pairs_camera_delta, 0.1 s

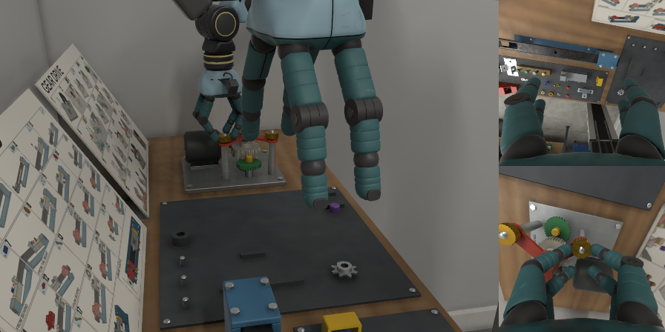R -59 -72 1010, 2 92 39, -93 16 -34, 24, tips 19 -20 130, 19 20 131, -19 16 130, -19 -17 130. L 38 -13 362, 2 92 39, -31 -37 88, 112, tips 19 66 131, 19 -66 131, -19 -66 131, -19 66 131. Base. Camera 1286, -2 -92 -39

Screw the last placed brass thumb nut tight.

R: position x=+0 y=+0 z=+0 grip=+1 thumb thumb_x=+0 thumb_y=-1 thumb_z=+1 index index_x=+0 index_y=+0 index_z=+1 middle middle_x=+0 middle_y=-2 middle_z=+1 ring ring_x=+0 ring_y=+2 ring_z=+1 | L: position x=+0 y=+0 z=+0 rotation rx=+0.0 ry=+0.0 rz=-0.1 | base forward=+0 left=+0 turn_left=+0.0
